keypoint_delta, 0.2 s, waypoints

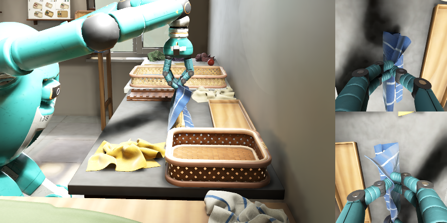R 33 250 1184, 0 100 -1, -100 0 5, 0, tips 0 -6 143, 12 7 145, -12 8 145. L 36 266 1328, 0 100 0, 100 0 -5, 0, tips 0 6 147, 12 -3 146, -12 -7 147. Base. Camera 391, 0 27 96, 100 0 0

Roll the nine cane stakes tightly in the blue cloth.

R500498499t500510495i500492496m500492497 L500498500504500500495500500t500479489i500511494m500516492 B500500500
